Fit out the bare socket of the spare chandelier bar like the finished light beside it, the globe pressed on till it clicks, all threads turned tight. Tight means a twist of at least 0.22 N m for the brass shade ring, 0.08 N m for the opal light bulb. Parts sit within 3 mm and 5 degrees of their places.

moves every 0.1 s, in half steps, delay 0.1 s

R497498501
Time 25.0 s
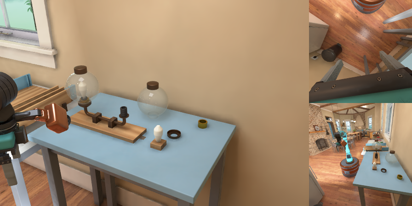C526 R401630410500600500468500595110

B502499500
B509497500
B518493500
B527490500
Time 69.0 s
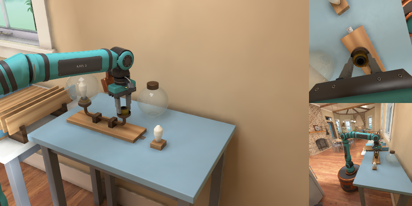C526 R464648528500600500412500453041

R498498499500624500500
R499498497500624500500
R498498498500624500500
R498498498500624500500
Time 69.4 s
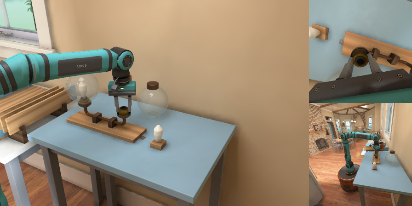C526 R464648528500600500402500518041

R500498498500626500500
R499498498500626500500
R499498498500626500500
R499498499500624500500
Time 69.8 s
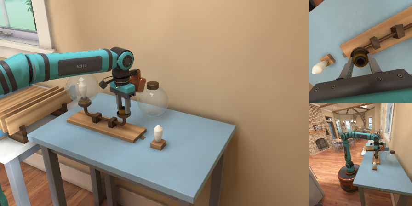C526 R464648528500600500442500582041

R498498499500624500500
R499498497500624500500
R499498498500626500500
R498498498500626500500
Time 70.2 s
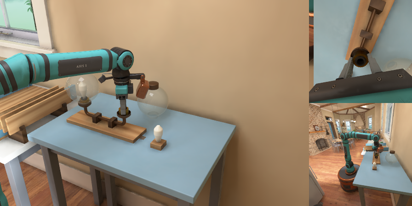C526 R464648528500600500515500599041

R500498498500624500500
R499498498500624500500
R499498498500624500500
R499498498500626500500
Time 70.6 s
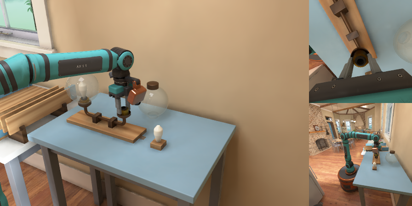C526 R464648528500600500579500561041

R498498499500626500500
R499498497500626500500
R499498498500622500500
R498498498500608500500
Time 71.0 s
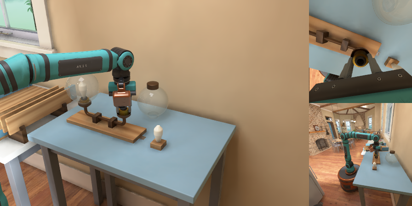C526 R464648528500600500599500489041

R500498498500586500500
R499498498500554500500
hold
hold
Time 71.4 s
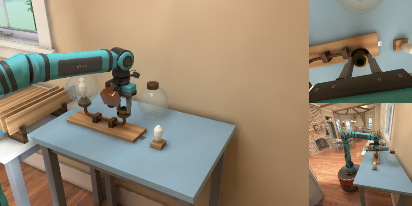C526 R464648528500600500587500451041

hold
hold
R499498498500500500511
R499498498500494500500
R499498498500470500500
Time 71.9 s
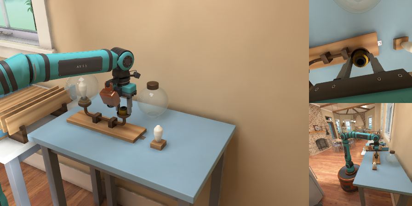C526 R464648528500600500588500452052

R498496497500440500500
R498496496500408500500
R499496496500386500500
R498498498500374500500
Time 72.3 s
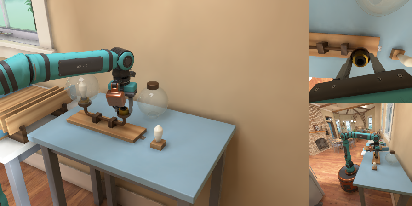C526 R464648528500600500600500497052

R498498498500370500500
R498498498500370500500
R499498497501368498500
R498498499503368499500
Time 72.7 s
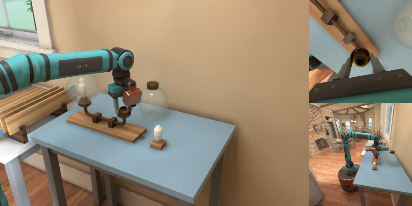C526 R464648528500600499564500577052

R499496499501368499500
R499496498500370500500
R498498496500370500500
R497498496500370500500
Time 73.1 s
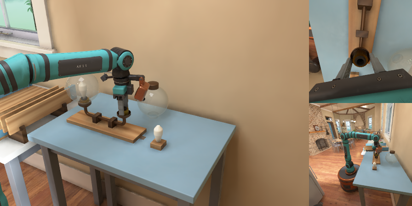C526 R464648528500600500499500600052

R498498498500368500500
R498496498502368500500
R499498497502368501500
R500498497502370501500
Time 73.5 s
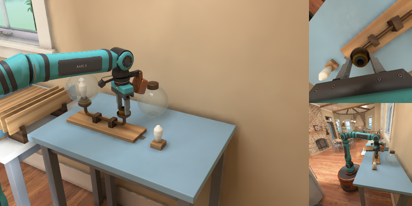C526 R464648528500600500427500568052

R499498499500370500500
R499498498500368500500
R499496498500368500500
R500496498500368500500
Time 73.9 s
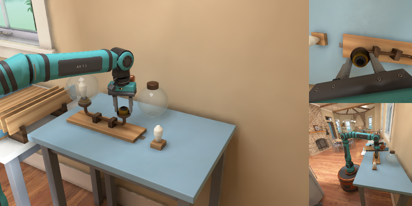C526 R464648528500600500401500484052

R500496498500370500500
R499498498500370500500
R499498497500370500500
R498498496500370500500
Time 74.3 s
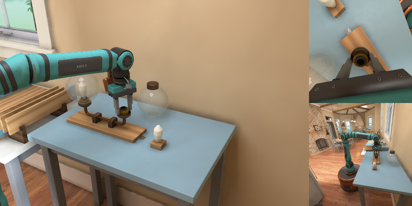C526 R464648528500600500443500418052

R499498498500384500500
R499498498500402500500
R499498498500438500500
R500498498500470500500
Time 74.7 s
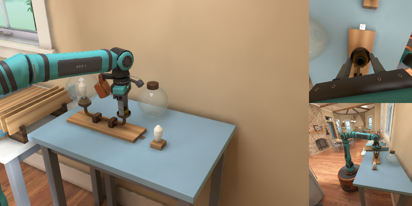C526 R464648528500600500491500400052

hold
R498496498
R498496498500500500500
R498496498500500500484
hold
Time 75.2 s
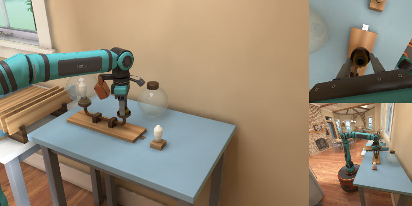C526 R464648528500600500495500400052

R498498498500504500500
R498498498500524500500
R498498498500550500500
R498498498500580500493
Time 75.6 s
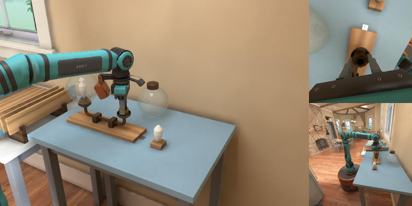C526 R464648528500600500482500402041

R500498498500602500504
R499498498500614500500
R499498498500620500500
R499498498500620500500
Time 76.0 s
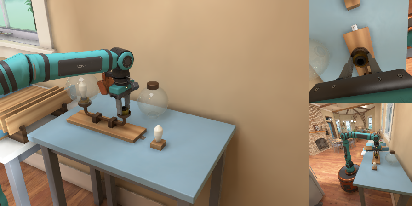C526 R464648528500600500432500426041

R499498499500620500500
R499498497500620500500
R499498497500622500500
R498498498500622500500
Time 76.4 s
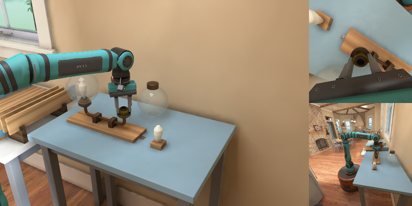C526 R464648528500600500400500501041

R498498498500622500500
R498498498500620500500
R499498498500620500500
R499498498500620500500
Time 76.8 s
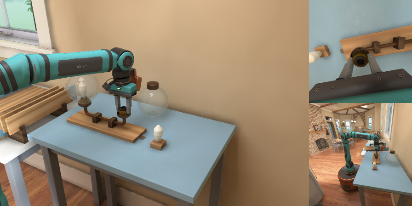C526 R464648528500600500421500561041

R499498499500618500500
R500498497500604500500
R499498497500588500500
R499498498500574500500
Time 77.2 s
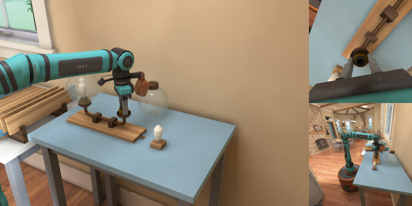C526 R464648528500600500478500598041

R498498498500568500500
R498498498500566500500
R498498498500568500500
R498498498500568500500
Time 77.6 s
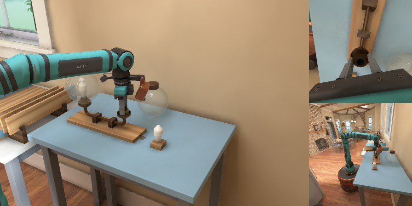C526 R464649528500600500520500598041

R499498498500568500500
R499498498500566500500
R499498498500566500500
R499498498500566500500
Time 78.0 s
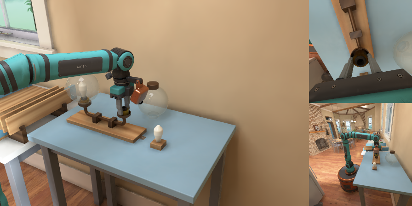C526 R464649528500600500562500578041

R499498498500568500500
R499498499500568500500
R498498499500568500500
R499498497500490500500
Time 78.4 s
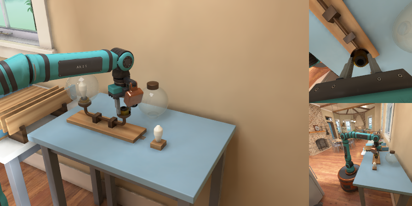C526 R464649528500600500588500548042

R499498497500466500500
hold
hold
hold
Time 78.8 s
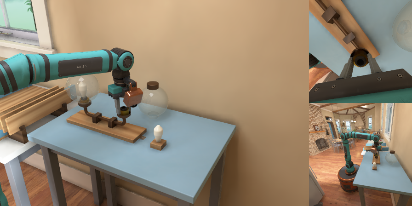C526 R464649528500600500580500559041

R498496499500506500500
R498496499500514500504
R498498499500522500500
R500498497500524500500
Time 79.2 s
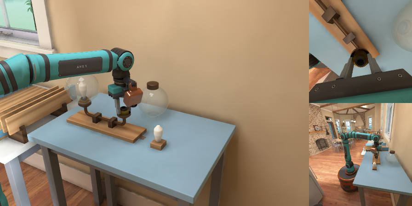C526 R464649528500600500583500556041

R499498497500520500500
R499498497500512500504
hold
hold
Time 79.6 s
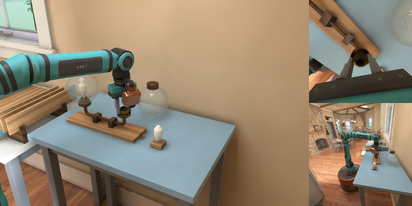C526 R464649528500600500587500549041

hold
hold
R498498499500502500517
hold
hold
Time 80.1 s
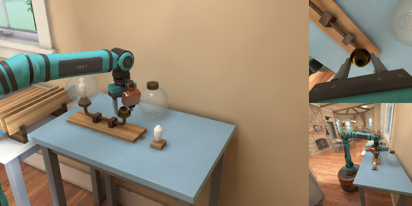C526 R464649528500600500587500549058

R499496497
R499488497
R499476497
R505462491501492498500
R518452485501478498500
